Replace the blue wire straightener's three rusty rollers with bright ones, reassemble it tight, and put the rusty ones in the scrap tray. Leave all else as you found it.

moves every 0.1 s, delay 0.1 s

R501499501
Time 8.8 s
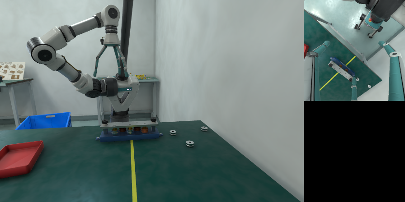C513 R450517473500600500593500537175t500404700i583548700m417548700e374487452

hold
R501500501e497502498
Re495500500
Re493497501
R500500501e492495502
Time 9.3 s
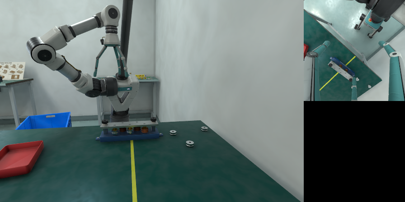C513 R450517473500600500593500537175t500404700i583548700m417548700e373487452

Re490493502
Re490491504
Re490491504
R501501501e490491504
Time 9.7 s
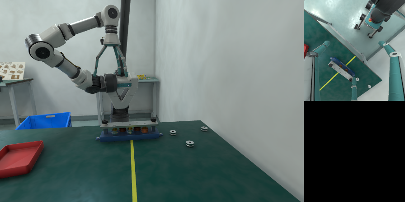C513 R450517473500600500593500537175t500404700i583548700m417548700e371483454

Re490489505
Re489487506
R501499502e490488506
R501499501e491490505
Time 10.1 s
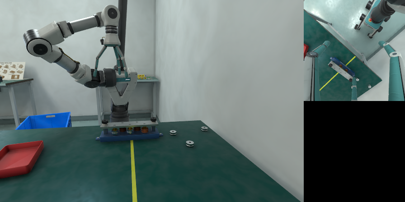C513 R450517473500600500593500537175t500404700i583548700m417548700e368478456

Re493493504
R500498501
Re495498502
hold
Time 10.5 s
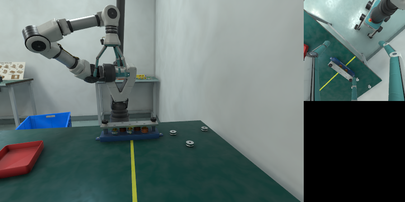C513 R450517473500600500593500537175t500404700i583548700m417548700e366474458

hold
hold
hold
R505498494500519500500t500504500i497498500m503498500
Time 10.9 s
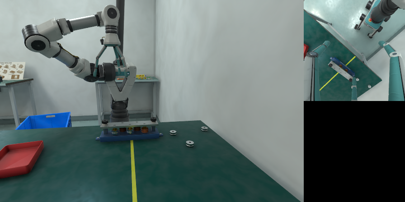C513 R450517473500600500593500537175t500404700i583548700m417548700e366473458

R510498485499539500500t500509500i492495500m508495500
R517500470499553500500t500512500i490494500m510494500e506491503
R522501459499557500500t500511500i490495500m510495500e511490502
R526503451500558500500t500511500i490495500m510495500e516492499
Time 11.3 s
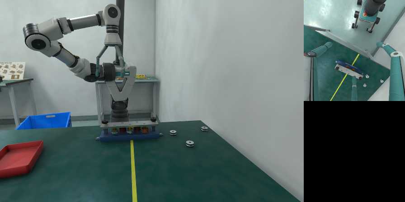C513 R453517468500600500600500502160t500413700i575543700m425543700e367471459

R527505448500558500500t500511500i490495500m510495500e520494497
R528509446499558500500t500511500i491494500m509494500e523495496
R528512447498558500500t500511500i491494500m509494500e524497495
R527517449498558500500t500511500i491494500m509494500e525499494
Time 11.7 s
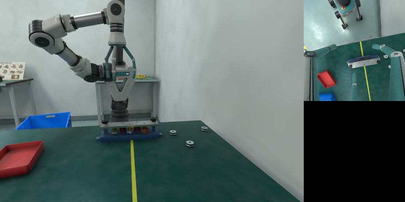C513 R462519450500600501578501437131t500428700i562536700m438536700e374468458

R526522451498558500500t500511500i490495500m510495500e526500494
R523529455499557500500t500511500i490495500m510495500e525503493
R521535460499557500500t500511500i490494500m510494500e523505493
R516541469499558499500t500511500i490494500m510494500e518506493
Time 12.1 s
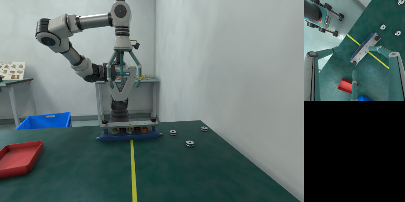C513 R471527432499600501520501402102t500443700i550529700m450529700e384467457

R512544478498558500500t500512500i490494500m510494500e513507494
R507540487498558500500t500512500i490494500m510494500e507504497
R504532494499555500500t500512500i490494500m510494500e506501499
R502519499499539499500t500512500i489494500m511494500
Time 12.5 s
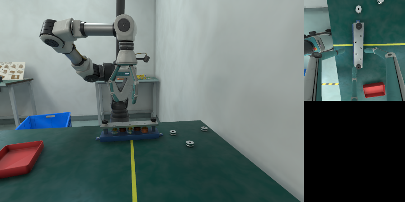C513 R475542423499600501453500412072t500459700i537522700m463522700e389469455

Rt500513500i489494500m511494500
Rt500506500i491495500m509495500
Rt500504500
Rt500505499i495497499m505497499
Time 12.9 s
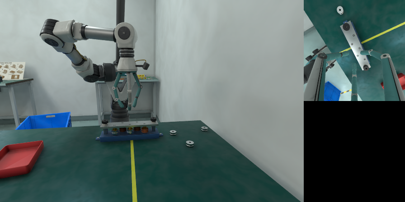C513 R476547422500600500426500433042t500474700i524514700m476514700e390468455

Rt500501500i499499500m501499500
hold
Rt500498500
R501497502
hold
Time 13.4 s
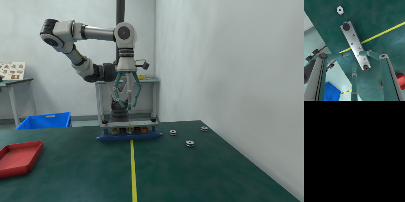C513 R476547422500600500426500433037t500475700i521512700m479512700e390468455

hold
hold
R500499502
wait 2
B501503500
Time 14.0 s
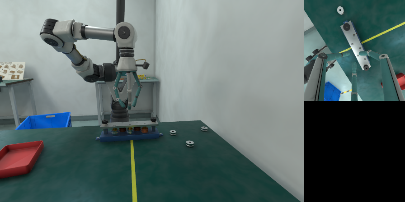C513 R476546423500600500426500433037t500475699i521512700m479512700e389468455

B506514500
B512529500
B516542500
B518547500
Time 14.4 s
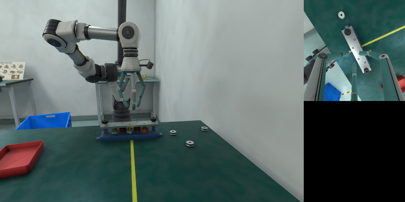C513 R483547422501600500426501433037t500475699i521512700m479512700e396468455

B517543500
B513532500
B507516500
hold
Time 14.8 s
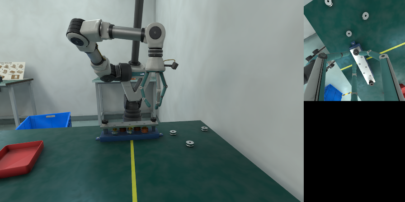C513 R505546423499600500426499433037t500475699i521512700m479512700e417468456

hold
hold
hold
hold
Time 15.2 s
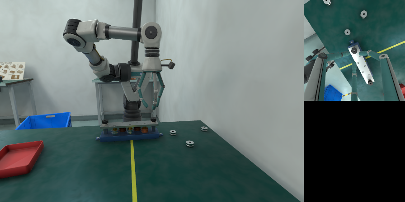C513 R501546422501600500426501433037t500475699i521512700m479512700e415468455

hold
hold
hold
hold
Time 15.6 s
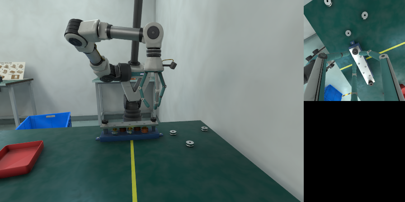C513 R503546423500600500426500433037t500475699i521512700m479512700e417468455

hold
hold
hold
hold
R501507500500515500500
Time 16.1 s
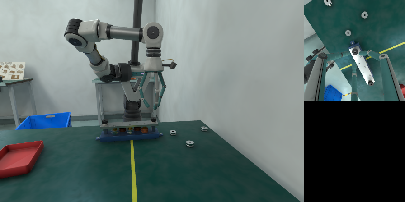C513 R503546423500600500426500433037t500475699i521512700m479512700e416468455

R501516499500530501500
R501528499500538501500
R500534499500536500500e505504497
R500531500499524500500e504503498
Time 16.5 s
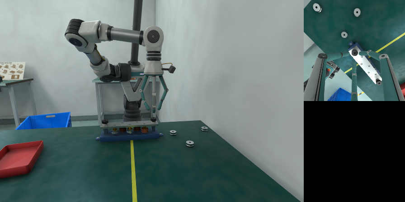C513 R503551422500600500411500455037t500475699i521512700m479512700e417468455

R500522501499512500500t500502500i497498500m503499500e502505497
R501511502t500505500i495497500m505497500e502505497
R501504502500501500500
Rt500504500i495497500m505497500
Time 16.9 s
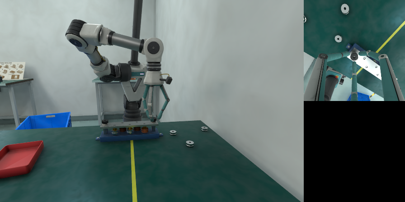C513 R503560422500600500403500475031t500477699i519511700m481511700e418469454

Rt500504500i495497500m505497500
Rt500504501i495497500m501500500
Rt500501500i497499499m503498499
Rt500508497i488493495m513493495
Rt500515494i479488491m522487491
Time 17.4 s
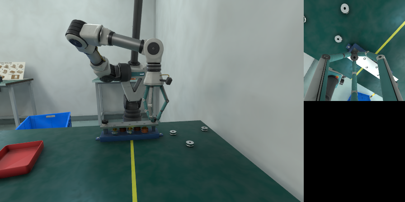C513 R503561422500600500403500475023t500482700i515509700m484509700e419469454

Rt500514495i480488492m520488492
Rm520489492
Ri479488492m520489492
Ri479488491m521489491
Rt500514495i478488491
Rm522489491
Ri477487490
Rt500515495m523488491
Ri476486490
Ri476486489m524488490
R501498500t500516494i475486489
Rm525488489
hold
Rt500518493i473484487m528486488
Rt500518494
hold
Rm528487488
R501498501500494500500
R501498501500483500500
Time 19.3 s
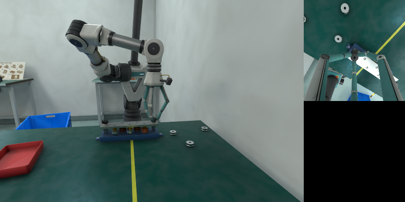C513 R503561422499600500403500474020t500484698i514508699m485508699e419469454

R501498500500473499500
R501498500500467499500
R501498501500465500500e498511494
R501498501500465500500i474483488m529489488
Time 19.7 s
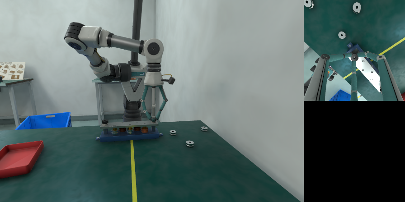C513 R503561422500600500413500451020t500484698i514509699m485508699e417472453

R501498501500463500500
R501498500500459500500e498512494
R501498501500451500500
R501498501500441499500
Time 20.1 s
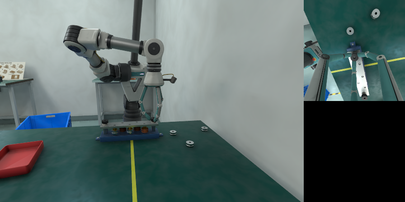C513 R503561422499600500448500415020t500483698i514509699m485508699e417475451

R501498500500432499500e496518492
R501498500500427499500m530490488
R502498501500438500500
R502498501500461500500
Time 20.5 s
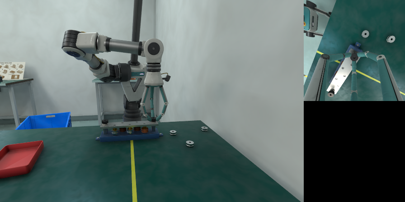C513 R503561422500600500524500403020t500483699i514508699m485508699e415480449

hold
hold
hold
hold
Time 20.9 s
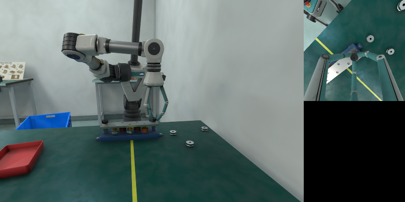C513 R503561422500600500546500411020t500483699i514508699m485508699e415483448

R502498501500475500500t500518494i475485489m529491489e500505498
R502498501500450500500t500517494i476485489m528492489
R502498501500432500500t500516495m527492490e500513495
R502498501500426500500i477486490m526492490
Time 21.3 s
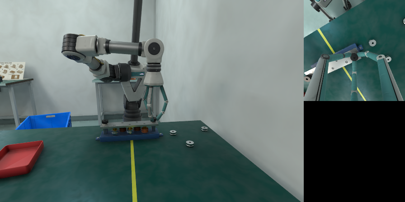C513 R503561422500600500573500432021t500483699i515508699m486508699e415484447

R502498501500425500500t500516495i477487490m525493491
R501498502500424500500t500516495i477488490m524493491e500517494
R501498502500424500500
R501498502500424500500e499513496
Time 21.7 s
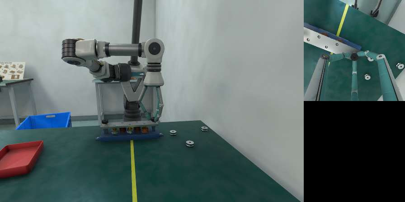C513 R503561421500600500599500513021t500483699i516507699m487509699e414489446

R501498502500424500500
R501498502500425500500t500515495i476489491m522492492e500514496
R501498502500425500500e501514496
R501499501500425500500
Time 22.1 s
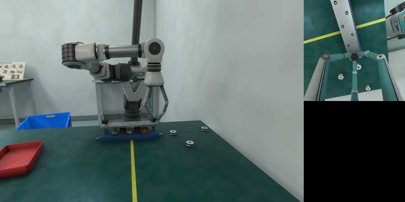C513 R503561422500600500551500586021t500483699i516508700m487509699e414493444

R501498501500424500500e501512497
R501499501500424500500
R500498501500425500500t500513496m521490492e500509498
R500498501500425500500
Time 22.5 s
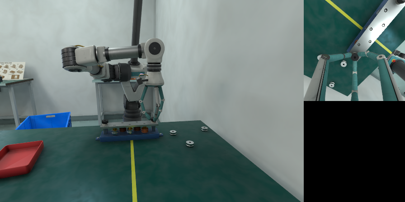C513 R503560422500600500475500597021t500484698i516509700m487510699e414497443

R500498501500425500500
R500499501500433500500t500510497i482491493m517492494e500509498
R501499501500474500500t500503499i494497498m506498498
R501498501499522500500t500499500i501500500m500501500
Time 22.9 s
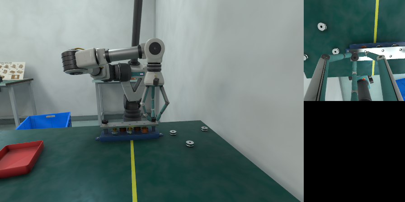C513 R503560422500600500407500537021t500484698i515510700m485509700e414500442

R501499501499557500500t500499500i502500500m500501500e499495501
R500499501499571500500t500498500i502501500m499500500
R500499501500574500500t500498500i501502500m498500500e499492502
R500498501500575500500t500496500i503503499m495502499
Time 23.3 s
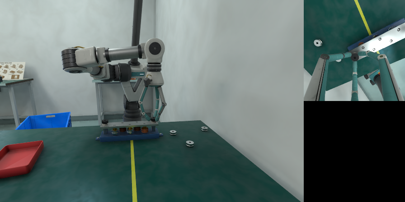C513 R503561422500600500445500584027t500482698i518510700m484512700e414499443

R501498501500575500500t500496500m495501499e500489503
R501499502500575500500t500497501i502501500m497501500
R500499502500575500500t500498501m499499500
R500499502500575500500e500492502
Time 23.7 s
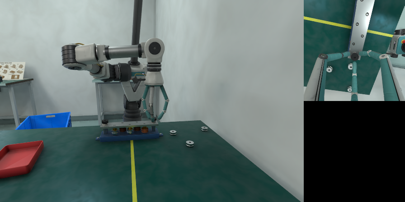C513 R503560422500600500531500595035t500477699i521512700m479513700e414495444

R500499501500575500500
R501498501500575500500e501486504
R501498501500575500500
R500498501500576501500
